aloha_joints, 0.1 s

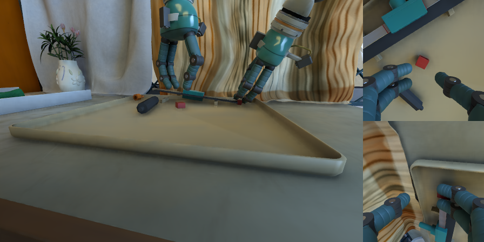R joints 100 78 -55 117 -107 67 80, 597 -162 37, 48 28 -83, -86 30 -40, 36, tips 0 -27 146, 12 26 147, -12 26 147. L joints 129 43 -74 88 -81 95 -63, 532 5 62, 0 0 -100, -74 -67 0, 31, tips 0 24 145, 12 -24 146, -12 -23 147. Torso joints 257. Base. Head 0 16. Camera 177 0 78, 96 0 -28, 0 -100 0
[2.260, 0.747, -1.284, 1.540, -1.419, 1.661, -1.097, 0.24, 0.000, 0.024, 0.145, 0.012, -0.024, 0.146, -0.012, -0.023, 0.147, 1.741, 1.354, -0.954, 2.038, -1.871, 1.169, 1.399, 0.29, 0.000, -0.027, 0.146, 0.012, 0.026, 0.147, -0.012, 0.026, 0.147, 0.257, 0.000, 0.000, 0.000, -0.002, 0.287]

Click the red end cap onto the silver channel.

[2.257, 0.745, -1.287, 1.540, -1.424, 1.658, -1.093, 0.24, 0.000, 0.024, 0.146, 0.012, -0.023, 0.146, -0.012, -0.023, 0.147, 1.740, 1.353, -0.956, 2.039, -1.876, 1.168, 1.399, 0.30, 0.000, -0.028, 0.146, 0.012, 0.027, 0.146, -0.012, 0.029, 0.147, 0.257, 0.000, 0.000, 0.000, -0.001, 0.286]
